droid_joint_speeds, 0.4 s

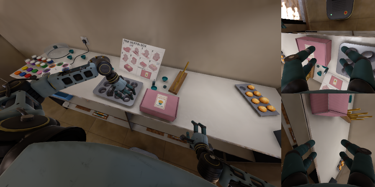R joints 13 72 -78 140 -30 -70 99, 350 -226 129, 79 -3 -62, 62 -2 79, 64, tips 18 -40 131, 19 40 131, -19 39 131, -19 -40 131. L joints 40 69 -50 120 90 -74 -50, 402 198 212, 1 -42 -91, 3 91 -42, 63, tips 19 40 131, 19 -40 131, -19 -40 131, -19 40 131. Torso joints 884. Base. Head 18 55. Camera 121 23 694, 54 18 -82, 31 -95 0

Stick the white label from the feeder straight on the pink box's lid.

[-0.03, 0.17, 0.02, -0.02, -0.03, 0.16, 0.13, 0.42, 0.000, 0.000, 0.000, 0.000, 0.000, 0.000, 0.000, 0.000, 0.000, 0.000, 0.000, 0.000, -0.05, 0.17, 0.05, 0.08, 0.11, 0.05, -0.06, 0.43, 0.000, 0.000, 0.000, 0.000, 0.000, 0.000, 0.000, 0.000, 0.000, 0.000, 0.000, 0.000, 0.000, 0.000, 0.000, 0.000, 0.00, 0.00]
